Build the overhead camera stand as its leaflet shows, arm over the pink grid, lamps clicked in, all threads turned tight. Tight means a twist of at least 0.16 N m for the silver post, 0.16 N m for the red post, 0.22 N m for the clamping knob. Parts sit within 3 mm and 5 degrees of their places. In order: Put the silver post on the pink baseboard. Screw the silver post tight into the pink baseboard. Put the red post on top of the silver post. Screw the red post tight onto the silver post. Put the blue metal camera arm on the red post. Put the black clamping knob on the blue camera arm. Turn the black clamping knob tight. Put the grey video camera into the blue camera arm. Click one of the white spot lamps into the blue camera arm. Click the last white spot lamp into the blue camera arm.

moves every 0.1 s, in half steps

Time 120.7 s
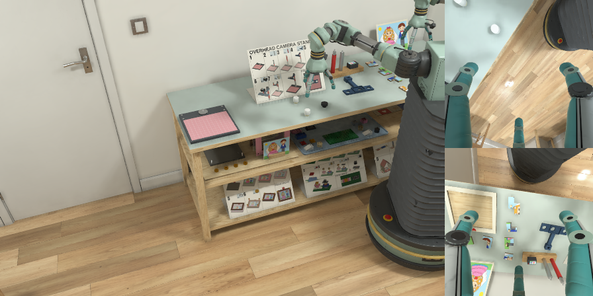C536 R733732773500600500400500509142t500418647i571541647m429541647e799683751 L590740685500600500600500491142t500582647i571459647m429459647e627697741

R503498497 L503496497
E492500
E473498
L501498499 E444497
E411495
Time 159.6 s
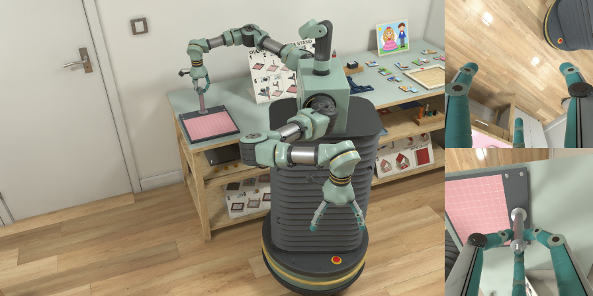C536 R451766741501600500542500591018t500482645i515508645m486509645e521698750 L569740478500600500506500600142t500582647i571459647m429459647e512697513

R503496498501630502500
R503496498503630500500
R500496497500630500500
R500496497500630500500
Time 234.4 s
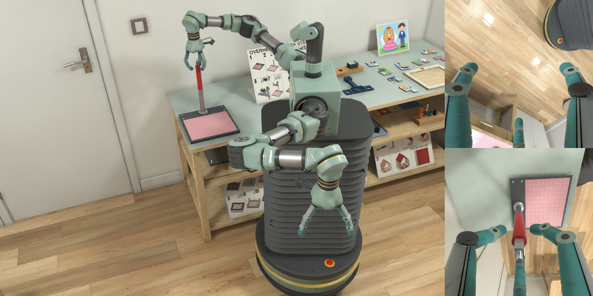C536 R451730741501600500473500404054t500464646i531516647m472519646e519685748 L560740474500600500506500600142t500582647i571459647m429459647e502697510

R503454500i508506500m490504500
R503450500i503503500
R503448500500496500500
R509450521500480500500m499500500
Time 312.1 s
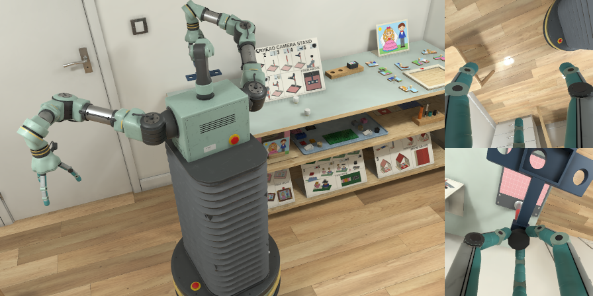C536 R451718741500600500400500492031t500477646i521509646m481514646e512679710 L331740533500600500589500545142t500582647i571459647m429459647e333697600

Rt500499500i500501500m499500500
R504492498t500498500i501501500m498501500
R504492498t500497500i502502500m497501500
R504490498t500496500i502502500m497501500
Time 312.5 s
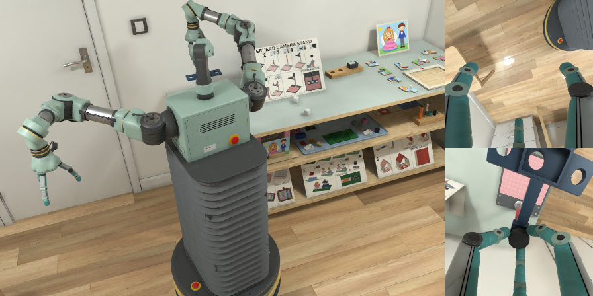C536 R451717741500600500400500493037t500474646i524511647m478516647e512678709 L331740533500600500589500545142t500582647i571459647m429459647e333697600

R504478498t500489500i510508499m489504499
R504464500500498500500t500484501i513510500m485506500
R515448508500490500500
R535446520500480500500m492503500
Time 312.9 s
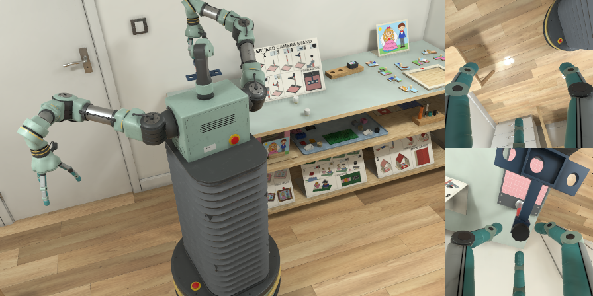C536 R452711741500600500401500489066t500459647i536520647m465521647e510674707 L331740533500600500589500545142t500582647i571459647m429459647e333697600

R568472542500466500500
R592514559500458502500i501501500
R590562560500454502500
R570590546500456500500
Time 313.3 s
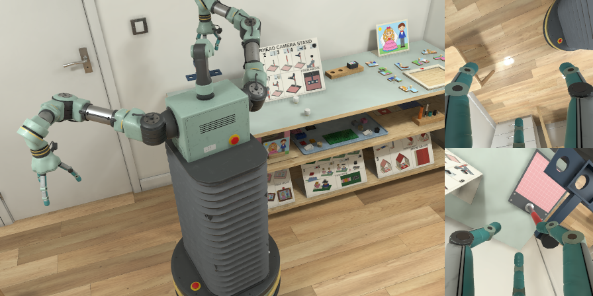C536 R467715751499600500407499464069t500457647i537521647m463522647e519674708 L331740533500600500589500545142t500582647i571459647m429459647e333697600

R537588524500470500500
R517568508502486500500
R504536498502496500500
hold
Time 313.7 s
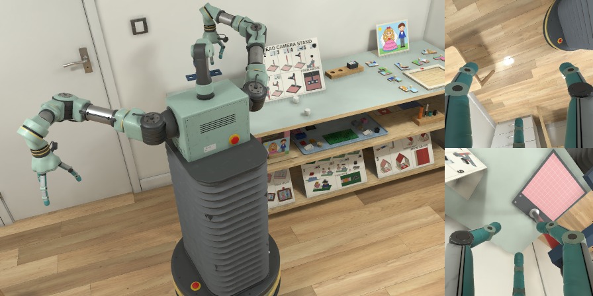C536 R470727753500600500411500455069t500457647i537521647m463522647e525683711 L331740533500600500589500545142t500582647i571459647m429459647e333697600

hold
hold
hold
B500499500
B499495501
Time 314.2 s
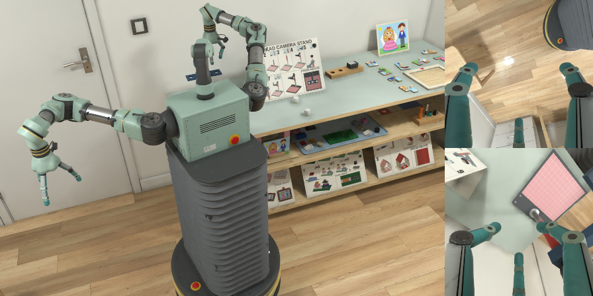C536 R470726753500600500411500455069t500457647i537521647m463522647e525683711 L331741533500600500589500545142t500582647i571459647m429459647e333697600

B497490501
B495484502
B494478502
B492472503
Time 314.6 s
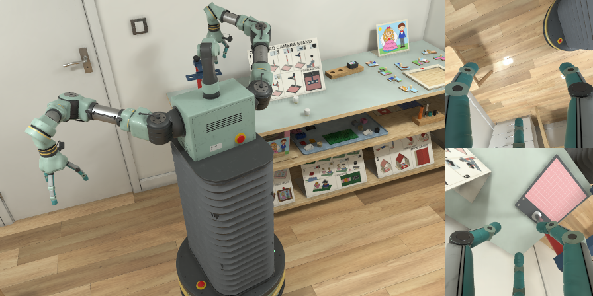C536 R477726754500600501411500454069t500457647i537521647m463522647e531683712 L339741533500600500589500546142t500582647i571459647m429459647e339697601

B490467504
B489462505
B488457505
B487453506
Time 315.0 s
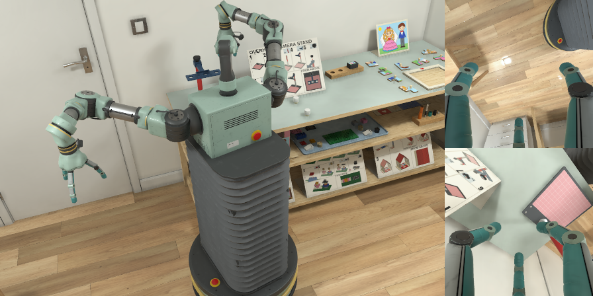C536 R491726758500600500412500453069t500457647i537521647m463522647e545683716 L357741535500600500588500547142t500582647i571459647m429459647e355697602

R504500500 B486448506
B485444507
B483441507
B482438507
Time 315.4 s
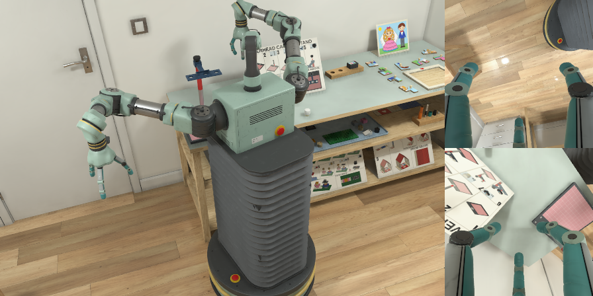C536 R512727763500600500413500451069t500457647i537521647m463522647e566683722 L382740538500600500587500549142t500582647i571459647m429459647e378697604

B482434507
B481431508
B480430509
B480428509
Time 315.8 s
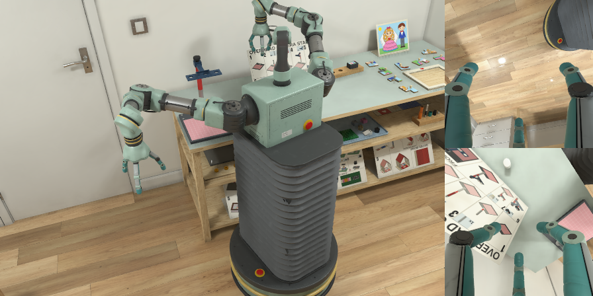C536 R537727770500600500414500449069t500457647i537521647m463522647e591683730 L413740542500600500586500551142t500582647i571459647m429459647e406697608

B480427509
B480426509
B479426508
B479425508
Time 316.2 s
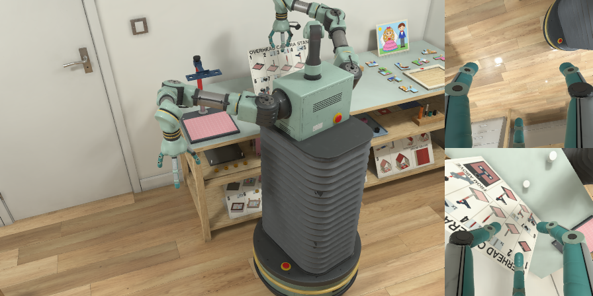C536 R564727779500600500415500447069t500457647i537521647m463522647e619683740 L445740547500600500585500553142t500582647i571459647m429459647e437697613

B479426509
B480427509
B480429508
B481431508
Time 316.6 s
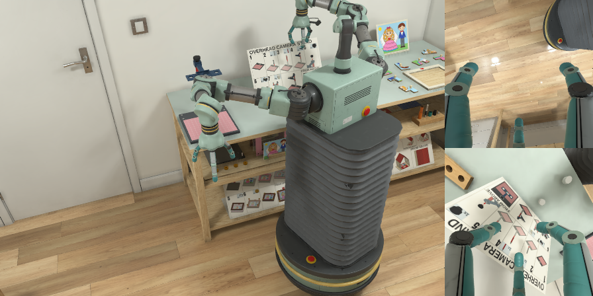C536 R590727787500600500417500445069t500457647i537521647m463522647e646683750 L478740553500600500583500555142t500582647i571459647m429459647e468697619

B482433508
B482435508
B483438507
B484442507
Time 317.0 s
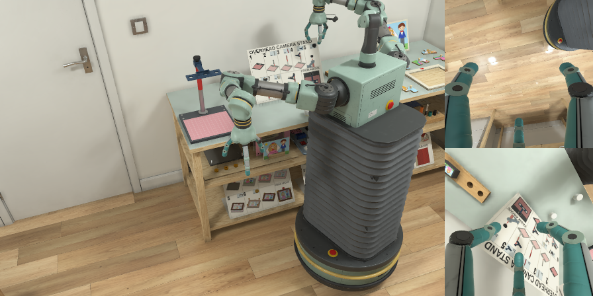C536 R613727796500600500418500443069t500457647i537521647m463522647e670683760 L506740559500600500582500557142t500582647i571459647m429459647e495697625

B485446507
B486450506
B487455505
B488460505
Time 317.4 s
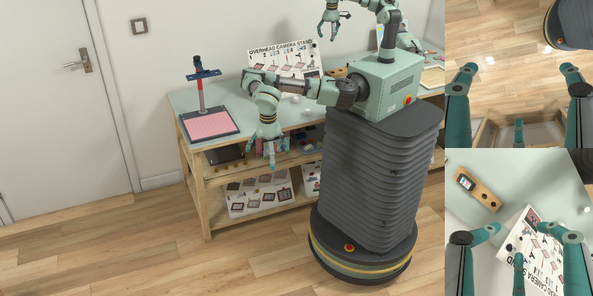C536 R631727802500600500419500442069t500457647i537521647m463522647e689683768 L527740564500600500581500559142t500582647i571459647m429459647e516697630

B490464504
B492469504
B493475503
B494480502
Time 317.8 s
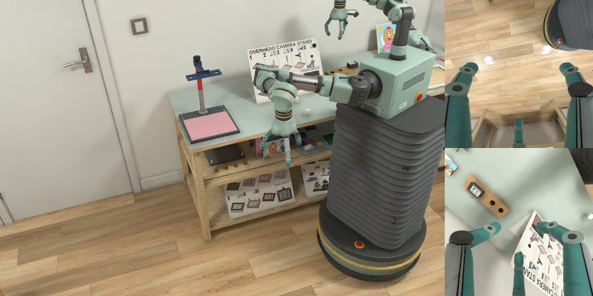C536 R641727807500600500419500441069t500457647i537521647m463522647e700683773 L540740567500600500580500559142t500582647i571459647m429459647e529697633

B496486501
B498492501
hold
hold
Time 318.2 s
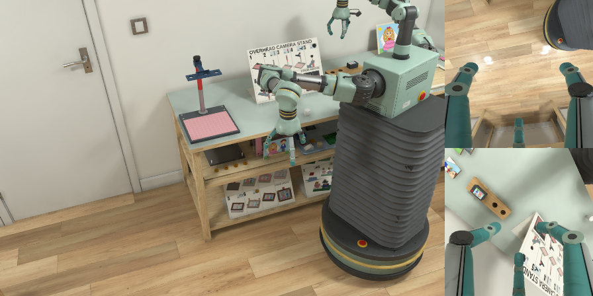C536 R643727808500600500419500441069t500457647i537521647m463522647e704683775 L543740568500600500580500560142t500582647i571459647m429459647e533697634

hold
hold
hold
hold
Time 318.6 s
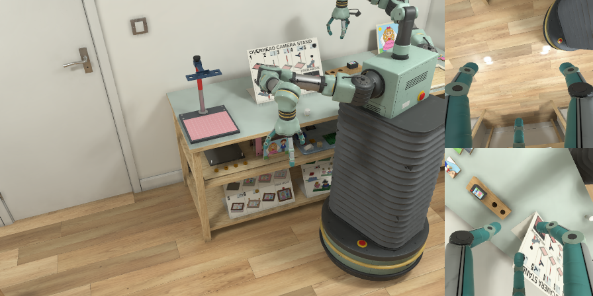C536 R643727807500600500420500441069t500457647i537521647m463522647e704683775 L542740567500600500580500559142t500582647i571459647m429459647e533697634

hold
hold
R514514511500492500500
R525532523500484500500
R544562544500474500500
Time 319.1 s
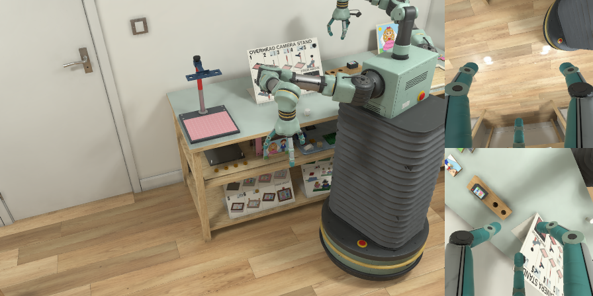C536 R645729809500600500422500437069t500457647i537521647m463522647e705684775 L542741567500600500580500560142t500582647i571459647m429459647e533697634

R558580559500464500500
R567594569500458500500
R571598573500454500500
R571600573500454500500
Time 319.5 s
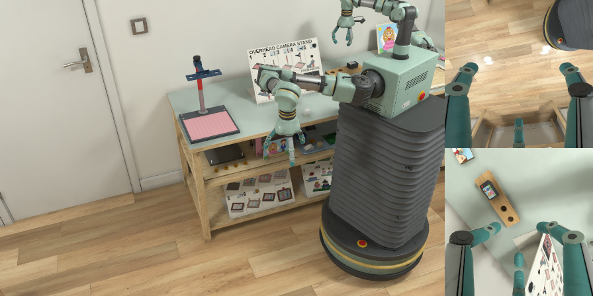C536 R655745821500600500440500420069t500457647i537521647m463522647e711693778 L542740567500600500580500560142t500582647i571459647m429459647e533697634

R571602573500454500500
R569602573500454502500
R569602571502454502500
R563602565502454500500
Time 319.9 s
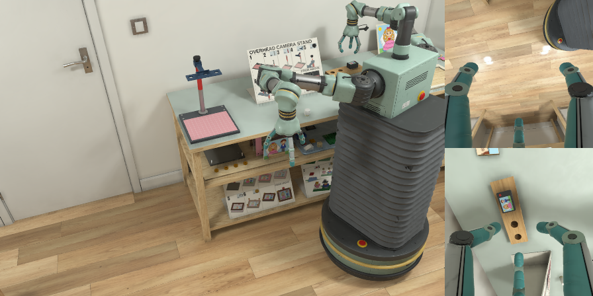C536 R668765834500600499466499406069t500457647i537521647m463522647e713704779 L542740567500600500580500560142t500582647i571459647m429459647e533697634

R556602554502458500500
R536586536502472500500
R519566519
R506536504502496500500
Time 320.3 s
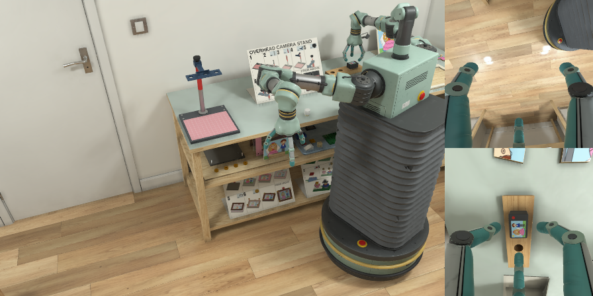C536 R676782842500600499485499401069t500457647i537521647m463522647e708714780 L542740568500600500580500559142t500582647i571459647m429459647e533697634

hold
hold
R502496498
hold
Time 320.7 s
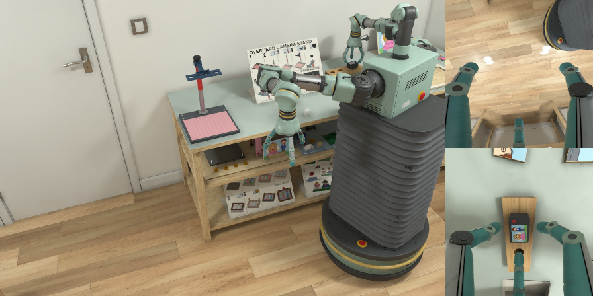C536 R676784843500600500485500401069t500457647i537521647m463522647e708716780 L542740567500600500580500560142t500582647i571459647m429459647e533697634

hold
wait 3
R500496496
hold
R500496496
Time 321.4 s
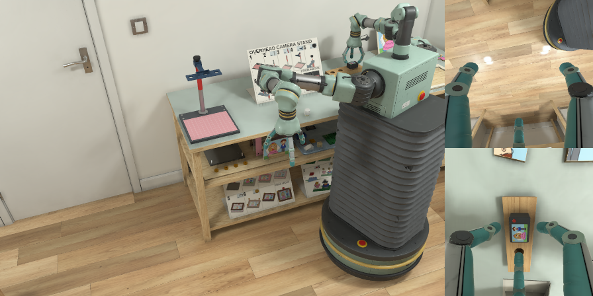C536 R676784843500600500485500401069t500457647i537521647m463522647e708716780 L542740567500600500580500560142t500582647i571459647m429459647e533697634

hold
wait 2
R502500496
R502502496
R504506494
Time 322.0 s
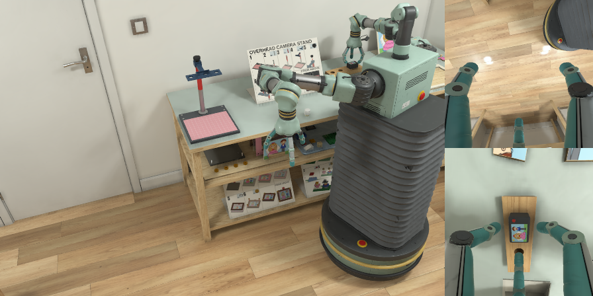C536 R676784842500600500485500401069t500457647i537521647m463522647e708716780 L542740567500600500580500560142t500582647i571459647m429459647e533697634

R504506494
R504508496
R502508498
R502510498
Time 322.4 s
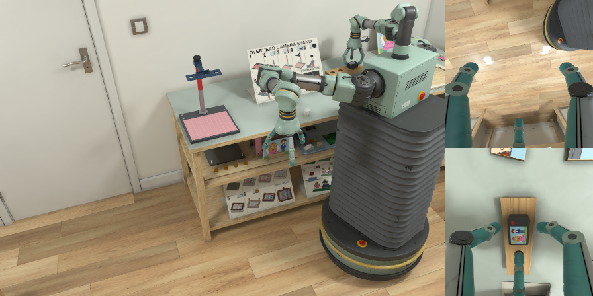C536 R676786842500600500485500401069t500457647i537521647m463522647e708717780 L542740567500600500580500560142t500582647i571459647m429459647e533697634

R500510496
R502510496
R502508496
R502508496
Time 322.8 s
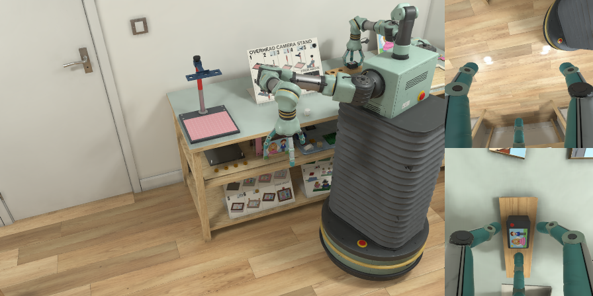C536 R676788842500600500485500401069t500457647i537521647m463522647e708718780 L542740567500600500580500559142t500582647i571459647m429459647e533697634

R502508498
R502508498
R502508498
R502506496
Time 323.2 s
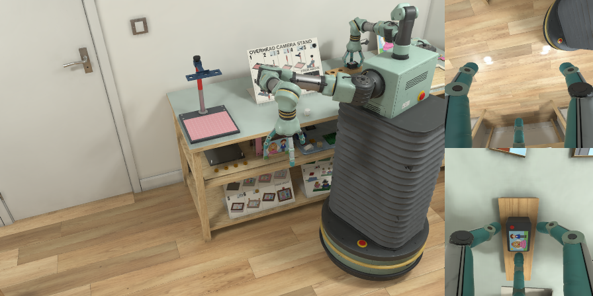C536 R676790842500600500485500401069t500457647i537521647m463522647e708719780 L542740567500600500580500560142t500582647i571459647m429459647e533697634

hold
R502500496
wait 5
Rt500505500i495498500m504497500
hold
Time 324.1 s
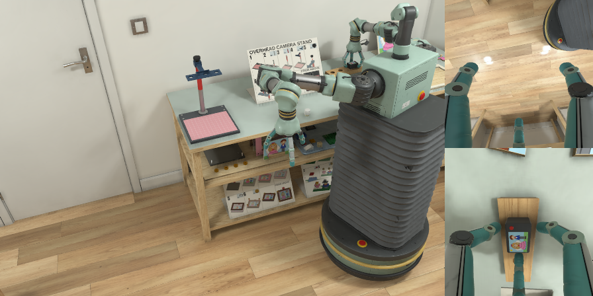C536 R676791842500600500485500401068t500458647i536521647m463521647e708720780 L542740567500600500580500560142t500582647i571459647m429459647e533697634

Rt500506500i495498500m504497500
Rt500506500i495497500m504498500
Rt500506500i495497500m505498500
Rt500506500i495497500m505498500
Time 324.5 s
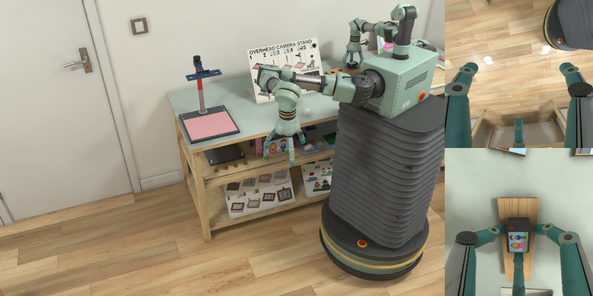C536 R676791842500600500485500401054t500466647i530518647m468518647e708720780 L542740567500600500580500560142t500582647i571459647m429459647e533697634

Rt500506500i495497500m504498500
Rt500506500i495497500m504497500
Rt500503500i495497500m504497500
Rt500500499i500499499m504497500
Rt500507498i492495497m507496498
Rt500514495i485491493m514492494
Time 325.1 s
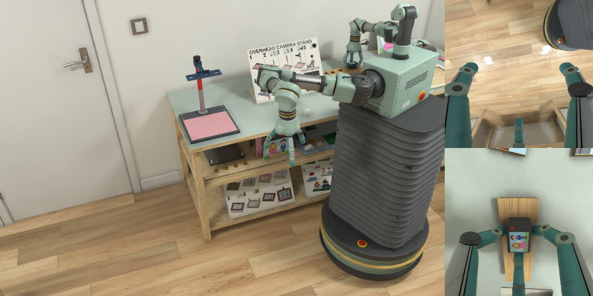C536 R676791842500600500485500401044t500470647i526515647m474515647e708720780 L542740567500600500580500560142t500582647i571459647m429459647e533697634

Rt500519493i479488490m519490491
Ri480487491
R502488498
R502472496t500516494
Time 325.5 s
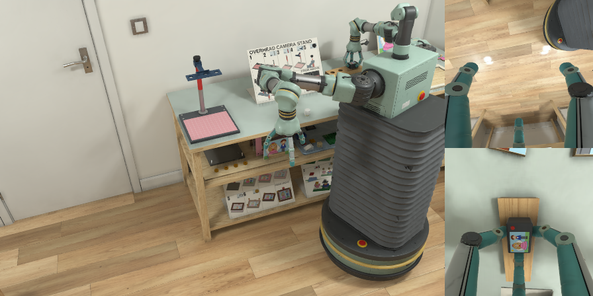C536 R676790842500600500485500401042t500472646i525516646m475515646e708720780 L542740567500600500580500559142t500582647i571459647m429459647e533697634

R500450494m517490493
R496434490
R483418473500498500500
R462410446500496500500
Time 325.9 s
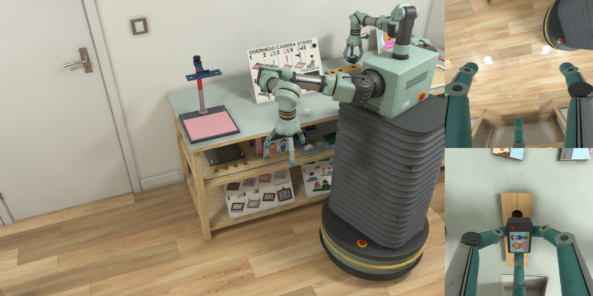C536 R674778840500600500486500401042t500472646i525515646m475515646e711713780 L543740567500600500580500560142t500582647i571459647m429459647e533697634

R443410419500494500500
R432416403500492500500
R426422397500492500500
R423426395498494500500
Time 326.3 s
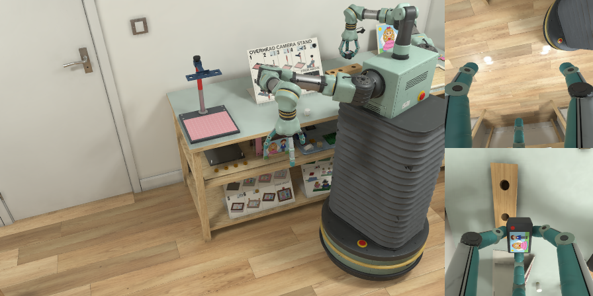C536 R661763823500600501491501400042t500472646i525515646m475515646e717703779 L543740567500600500580500560142t500582647i571459647m429459647e533697634

R423426395498494500500
R423426395498494500500
R425426395498492500500
R425426395498492500500i481486491
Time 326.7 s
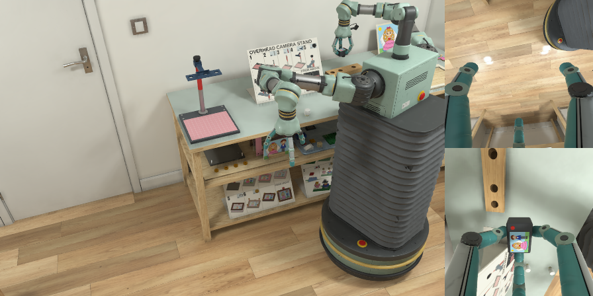C536 R646750804500600500495500400042t500472646i525515646m475515646e713695778 L542740567500600500580500560142t500582647i571459647m429459647e533697634

R425426395498492500500
R425426395500494500500
R424426397500494502500
R424426397500494502500
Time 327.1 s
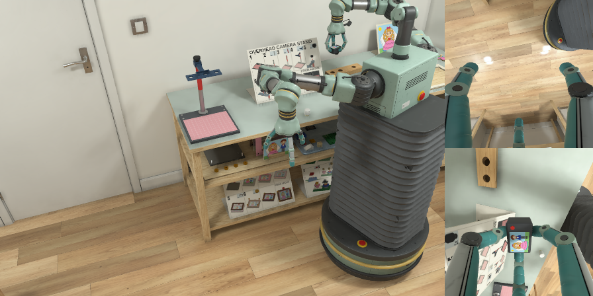C536 R631737785500600501499501400042t500472646i525515646m475515646e703687776 L542740567500600500580500559142t500582647i571459647m429459647e533697634

R424426397498492500500
R424426397498492500500
R427428395498494500500
R427428395500494502500
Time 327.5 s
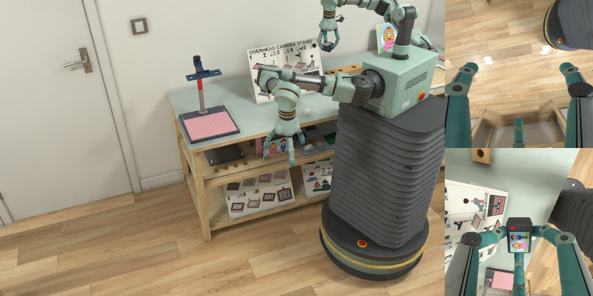C536 R617724766500600500503500400042t500472646i525515646m475515646e688678770 L542740567500600500580500560142t500582647i571459647m429459647e533697634

R427426395500494500500
R426426397500492500500
R426426399500492500500
R428430401500494502500
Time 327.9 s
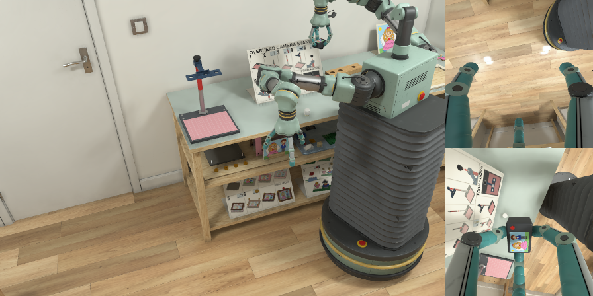C536 R602711747501600500508500400042t500472646i525515646m475515646e672669759 L542740567500600500580500560142t500582647i571459647m429459647e533697634

R440438413500496502500
R455452432
R474468459i482485491
R489484481
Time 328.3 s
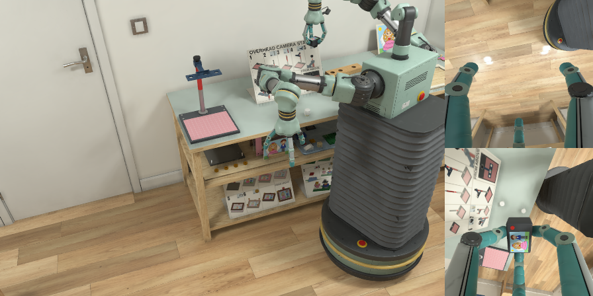C536 R594703736500600500509500400042t500472646i526515646m475515646e661662748 L542741567500600500580500560142t500582647i571459647m429459647e533697634

hold
R504498500
hold
hold
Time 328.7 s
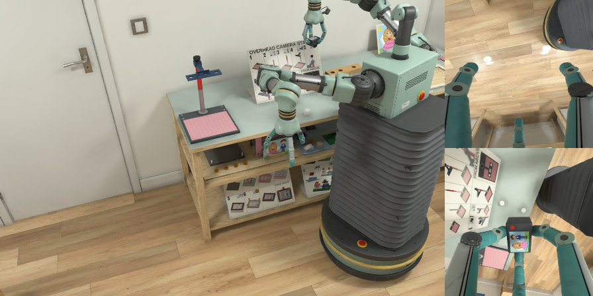C536 R593703736500600500509500400041t500472647i526515646m476515646e661662747 L542740567500600500580500559142t500582647i571459647m429459647e533697634

B500501500
B501505499
B502510497
B503516495
